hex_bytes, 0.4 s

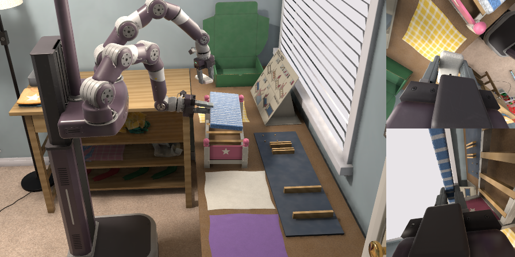R 61 914 1758, 99 13 -3, -13 99 1, 21. L 48 887 2028, 9 99 5, -85 10 -52, 52. Base. Camera 1876, -1 50 86, 100 2 0

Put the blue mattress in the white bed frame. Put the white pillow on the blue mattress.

7FF88080C800800800DE98008008008008008008AC800800800
